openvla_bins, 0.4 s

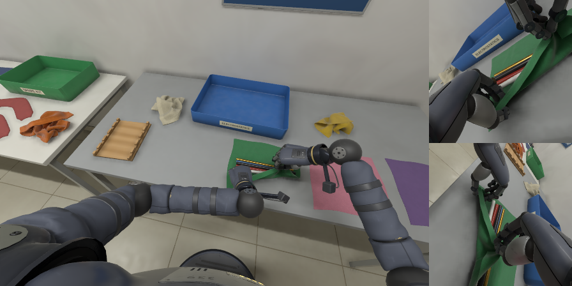R 255 93 656, 3 44 90, -94 -29 18, 0, tips 16 48 121, 21 57 125, 4 54 124, -12 52 122, -28 53 109. L 107 150 674, 0 44 90, -1 90 -44, 17, tips 15 -33 123, 21 -63 125, 4 -66 125, -12 -62 122, -27 -64 109. Base. Head 10 52. Camera 649, 0 -61 -79

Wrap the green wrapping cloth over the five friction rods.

128 128 128 128 128 128 0 128 128 128 128 128 128 128 128 128 128 128 128 128 128 128 128 128 128 128 128 128 0 130 111 122 128 137 125 128 133 126 128 130 128 128 130 128 128 128 128 128 128
